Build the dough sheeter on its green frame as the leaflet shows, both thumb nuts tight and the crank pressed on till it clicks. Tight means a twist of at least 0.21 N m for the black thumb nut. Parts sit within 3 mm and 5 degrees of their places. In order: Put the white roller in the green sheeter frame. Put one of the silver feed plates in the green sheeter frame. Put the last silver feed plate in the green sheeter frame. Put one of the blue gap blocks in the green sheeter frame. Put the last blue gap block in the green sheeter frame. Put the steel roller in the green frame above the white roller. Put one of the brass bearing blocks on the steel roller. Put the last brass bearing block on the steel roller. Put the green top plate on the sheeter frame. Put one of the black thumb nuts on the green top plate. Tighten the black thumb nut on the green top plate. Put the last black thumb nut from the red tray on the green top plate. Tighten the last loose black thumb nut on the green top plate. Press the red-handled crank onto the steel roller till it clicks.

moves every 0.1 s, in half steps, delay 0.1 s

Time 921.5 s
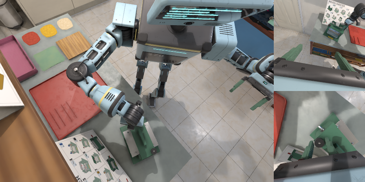C566 R510704287500600500599500487039e449650332 L642652309443562447431499573110e696678380

hold
hold
hold
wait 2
R500500500500546500500
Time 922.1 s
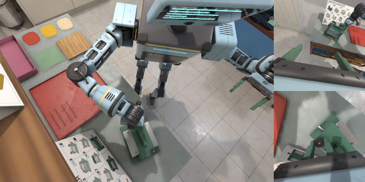C566 R510704287500600500599500487030e449650332 L642652309443562447431499573110e696678380

R500500500500592500500
R500500500500610500500
R500500500500610500500e500500500
R500500500500610500500
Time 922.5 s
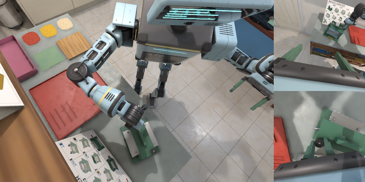C566 R510704287500600500578500438030e449651333 L642652309443562447431499573110e696678380

R500500500500610500500
R500500500500610500500
R500500500500610502500
R500500500500610502500
